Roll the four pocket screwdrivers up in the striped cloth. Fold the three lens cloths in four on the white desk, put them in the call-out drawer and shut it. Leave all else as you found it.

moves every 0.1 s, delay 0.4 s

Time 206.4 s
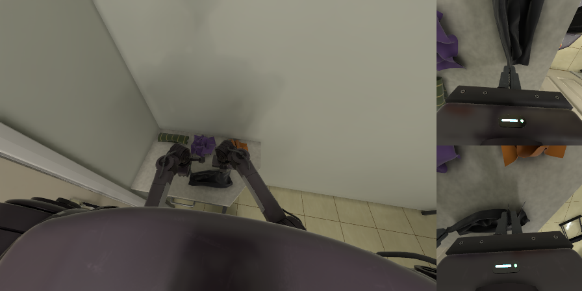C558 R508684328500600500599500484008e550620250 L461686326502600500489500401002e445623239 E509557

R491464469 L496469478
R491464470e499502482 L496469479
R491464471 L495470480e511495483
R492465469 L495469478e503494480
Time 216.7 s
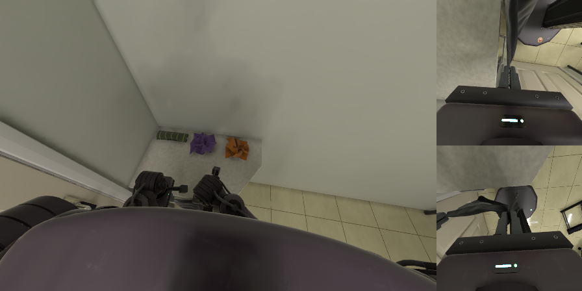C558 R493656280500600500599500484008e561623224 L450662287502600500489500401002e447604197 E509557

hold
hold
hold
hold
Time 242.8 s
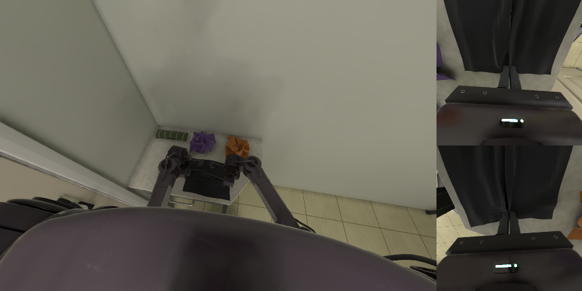C558 R514689316497600501519500598002e558622244 L460689326503600499481500402003e446623238 E509557

Re497501491
hold
Re497501493
R500500498 L500499500
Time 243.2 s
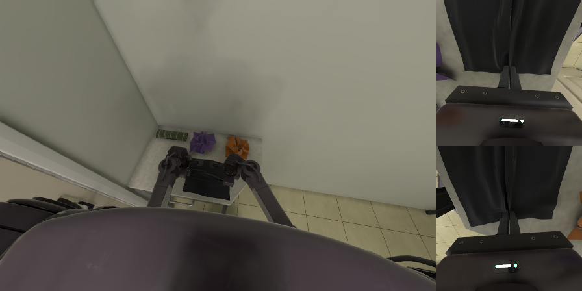C558 R514689316496600500520500598002e556623238 L460689326503600499481500402003e446623238 E509557

R500493498 L501493500
R501485499 L501485500
R501481499 L501481499
R500481499 L501480499
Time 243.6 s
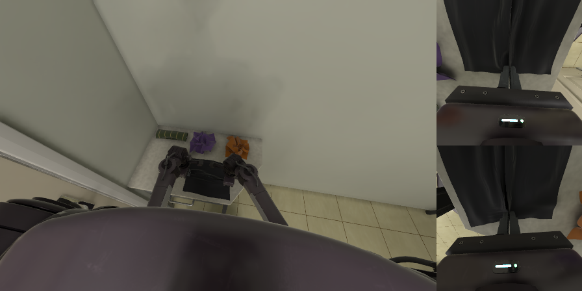C558 R514689316496600501520500598002e554623235 L460689326503600499481500402003e446623238 E509557

R500481500 L500481499
R500480500 L501481501500501500500
R502482503500504500500 L506482510500504500500
R505484506500508500500 L511483520500508500500
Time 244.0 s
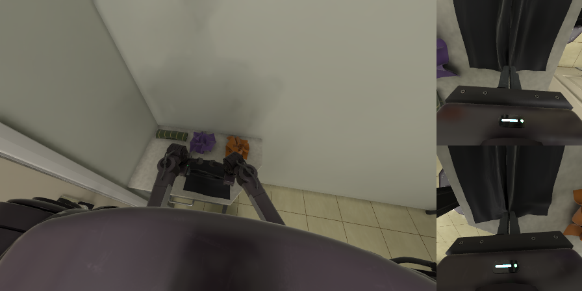C558 R514684315497600501520500598002e553623233 L460684326503600499481500402003e447623237 E509557

R507484508500510500500 L514485525500510500500
R507484508500511500500 L515484526500510500500
R506484507500511500500 L514484526500511500500
R506484506500511500500e502499506 L514484525501511500500
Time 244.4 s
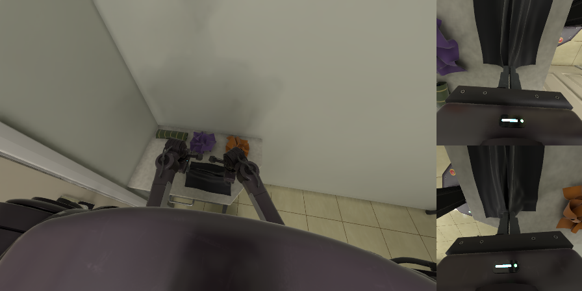C558 R514676316497600501522500598002e551623233 L461675328503600499478500402003e449623239 E509557

R506484506501510500500 L514484524501510500500
R506485506501510500500 L514484524500510500500
R506485507500510500500 L514483525500510500500
R506485507499510500500 L513484524500510500500
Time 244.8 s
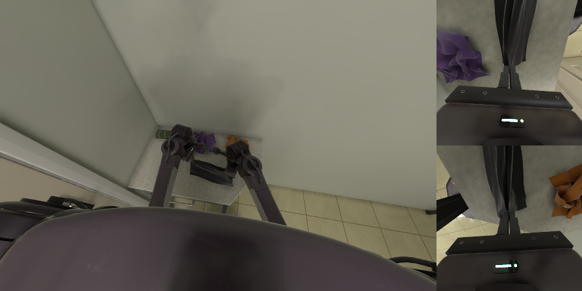C558 R517669320497600501537500593002e550623235 L467669339503600498463499407003e452623251 E509557

R504490504500507500500 L508490515501507500500
R502496500 L503496505
hold
hold
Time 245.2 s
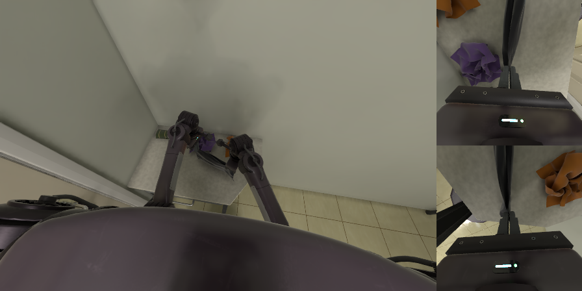C558 R519662323497600502551500586002e551622237 L473662351502600498449500414003e455620264 E509557

hold
R500500500 L500500499
R500500501
R500500501 L499500500
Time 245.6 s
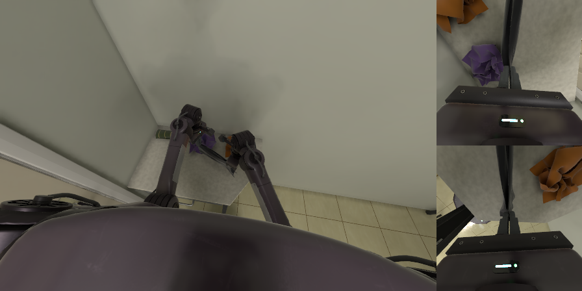C558 R520660324497600502556500583002e551622238 L475660355502600498443500418003e456619268 E509557

hold
L500500499
hold
hold
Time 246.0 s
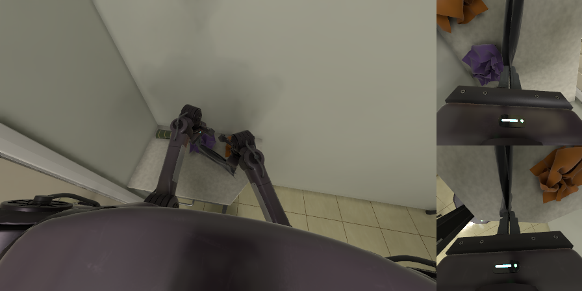C558 R520660324497600502556500583002e551622239 L475660355502600499443500418003e456619268 E509557

hold
hold
hold
hold
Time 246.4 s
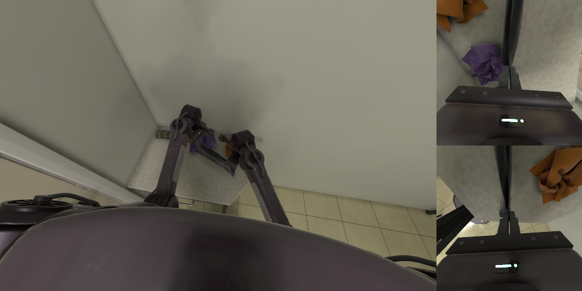C558 R520660325497600502556500583002e551622239 L475660355502600499444500417003e456619269 E509557

hold
hold
hold
hold
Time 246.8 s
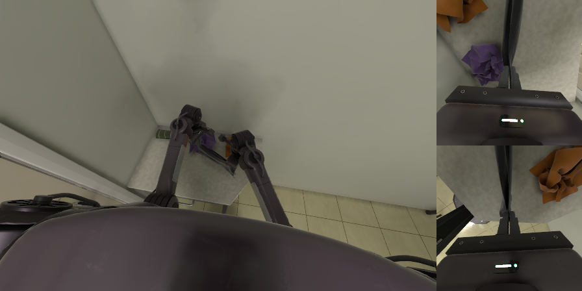C558 R520660325497600502556500583002e551622239 L475660355502600499444500417003e456619269 E509557

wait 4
Le506498505
R499501497 L499501497
R495509491 L495509491
R490518484 L490517484
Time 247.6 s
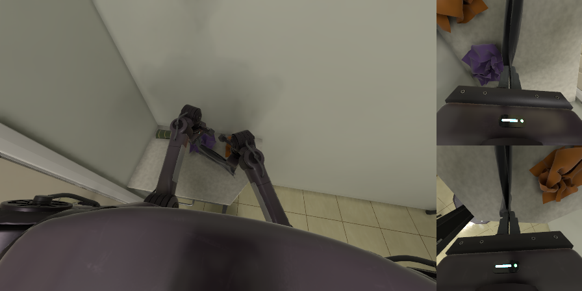C558 R520660325497600502556500583002e551622239 L475660355502600499444500417003e456619269 E509557

R489518482503500498500 L489517482502500498500
R490513484505500497500 L490513483504500496500
R491510485506500497500 L491511485506500496500
R491511485506500496500 L491511485506500496500
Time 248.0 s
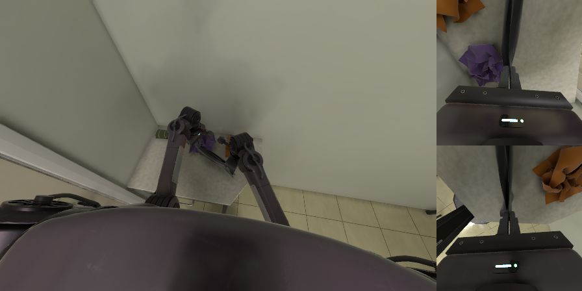C558 R518663322497600502556500583002e551622237 L473663353502600498444500417003e457619267 E509557

R489517483508500494500 L489517483508500495500
R486521481511500493500 L487522480511500493500
R485524478512500493500 L486524478512500492500e488501462
R485524477511500493500 L486523478512500492500e486498463
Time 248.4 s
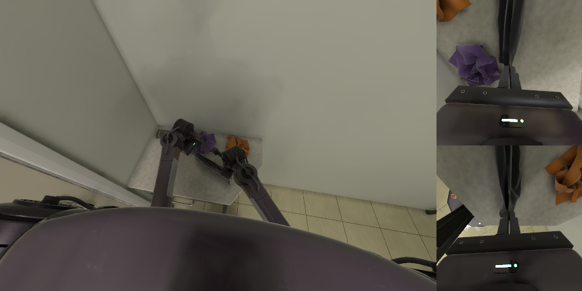C558 R514669316502600509556491582002e558623233 L469669346508600505444509418003e455622257 E509557

R486524477511500493500 L485523479512500492500
R487522479511500493500 L487522480511500492500
R493514487506500495500 L492513488507500495500
hold
